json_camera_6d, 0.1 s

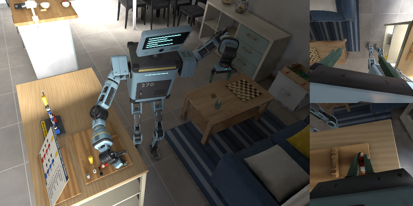R -212 407 1512, 39 40 83, 56 62 -56, 17. L 422 -152 1452, -8 70 71, -97 13 -23, 110. Base. Camera 1403, 8 -70 -71
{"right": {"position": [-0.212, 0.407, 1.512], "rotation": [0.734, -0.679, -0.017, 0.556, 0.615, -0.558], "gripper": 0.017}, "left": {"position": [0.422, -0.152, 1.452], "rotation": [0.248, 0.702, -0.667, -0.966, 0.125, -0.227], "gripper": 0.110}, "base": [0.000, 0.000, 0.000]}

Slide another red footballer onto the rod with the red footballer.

{"right": {"position": [-0.212, 0.400, 1.506], "rotation": [0.742, -0.670, -0.025, 0.542, 0.621, -0.566], "gripper": 0.000}, "left": {"position": [0.422, -0.152, 1.452], "rotation": [0.248, 0.702, -0.667, -0.966, 0.125, -0.227], "gripper": 0.110}, "base": [0.000, 0.000, 0.000]}
